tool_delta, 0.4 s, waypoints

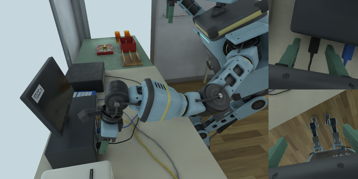R 173 158 882, 0 100 0, 7 0 100, 110. L -126 467 363, -33 94 -6, -17 1 99, 50. Camera 528, -2 56 83, 100 3 0

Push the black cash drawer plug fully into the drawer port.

R501500500 L499502488500499500500
